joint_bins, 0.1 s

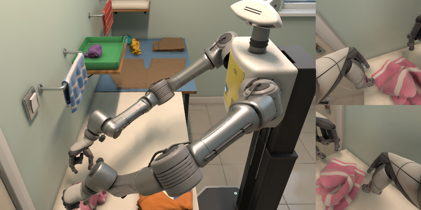R joints 56 3 -51 58 31 -54 47, 758 128 78, -7 23 -97, 96 28 -1, 26, tips 14 21 134, 17 79 136, 7 47 80, -11 43 71. L joints 73 59 -112 90 24 -29 116, 740 299 74, 6 -20 -98, -98 -21 -2, 23, tips 14 -24 134, 16 -79 136, 7 -47 81, -11 -43 71. Torso joints 770. Base. Camera 434 958 984, -1 -82 -57, -100 1 -1

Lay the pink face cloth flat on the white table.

133 123 125 113 131 137 131 45 128 128 128 128 129 128 128 128 128 128 128 128 127 127 128 129 128 121 139 61 128 129 128 128 128 128 128 128 128 128 128 128 128 128 128 128
